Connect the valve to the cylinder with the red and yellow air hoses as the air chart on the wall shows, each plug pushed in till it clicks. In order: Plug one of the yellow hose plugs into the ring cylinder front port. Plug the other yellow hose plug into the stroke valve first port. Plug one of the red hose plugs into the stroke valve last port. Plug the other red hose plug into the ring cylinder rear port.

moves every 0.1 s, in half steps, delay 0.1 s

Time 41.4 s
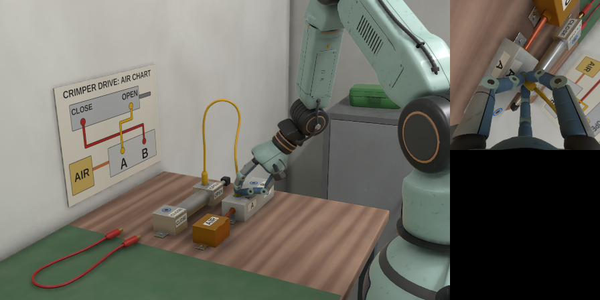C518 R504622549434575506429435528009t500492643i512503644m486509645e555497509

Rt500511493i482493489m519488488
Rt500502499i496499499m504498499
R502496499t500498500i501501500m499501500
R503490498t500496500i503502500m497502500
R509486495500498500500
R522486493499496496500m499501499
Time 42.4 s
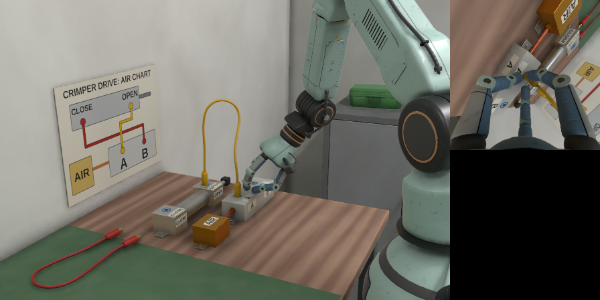C518 R514618544442582500421444524019t500486643i516506645m482511645e559489503

R506486432494466456500t500494502i502504501
R475484428496462452500t500496501i501503501
R452484431499462453500t500497501i501502501
R433488433503462455500
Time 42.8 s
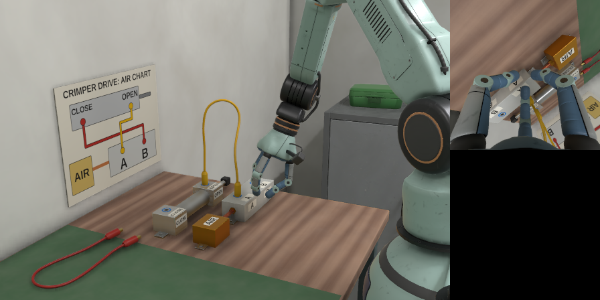C518 R514615529473595487404473504026t500479646i518510646m482511646e550484492

R421492434507460457500
R411494437510460457500
R406498444511460459500
R401502447513460462500
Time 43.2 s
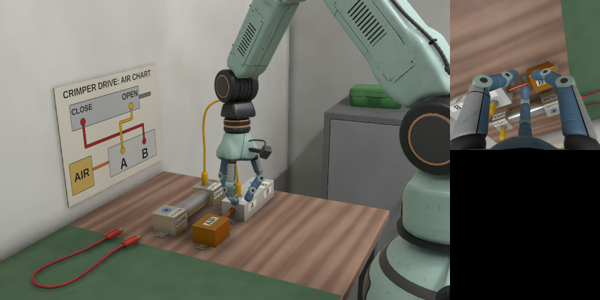C518 R497613515508599490404505474027t500478646i519511646m482511646e533488482

R396506451517460464500
R395512455520460467500
R394518458521460468500
R393522464525460470500
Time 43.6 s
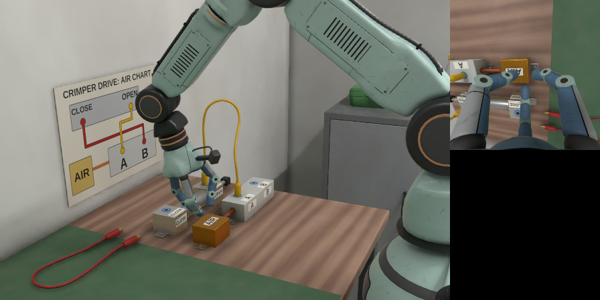C518 R476615505535593510421535450027t500478646i519511646m482511646e513504472

R391526470529458472500
R392532478532458476500
R398538486533460480500
R411540493531464484500
